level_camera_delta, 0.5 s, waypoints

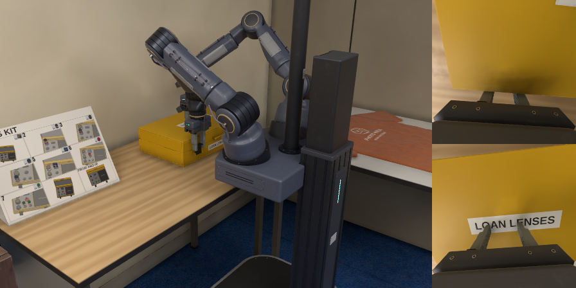R -98 654 1856, 0 100 0, 63 0 78, 58. L -67 706 1681, 2 100 -2, 63 0 78, 36. Base. Camera 778, 0 38 92, 100 0 0

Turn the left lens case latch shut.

R500512499499500500499 L499500501500500501512 B500500500
